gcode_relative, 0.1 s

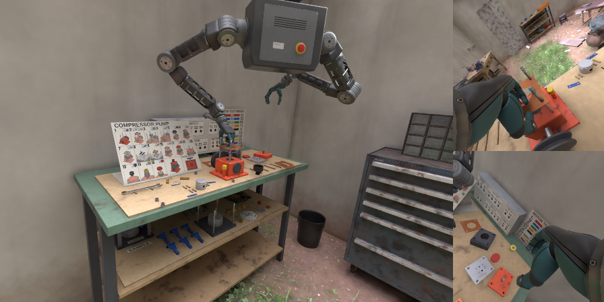R 365 -157 404, -1 0 -100, 65 76 0, 60, tips 15 9 124, 21 84 126, 4 85 125, -12 85 122. L 97 208 157, -3 -1 -100, 87 50 -3, 8, tips 17 -30 107, 18 -63 108, 6 -43 70, -10 -41 61. Base. Camera -1058 456 425, 95 -21 -24, -20 -98 6

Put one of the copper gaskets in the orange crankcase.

T2 G91 G1 X0.2 Y-0.1 Z-5.5 A0.0 B-0.3 C0.0 S5.2
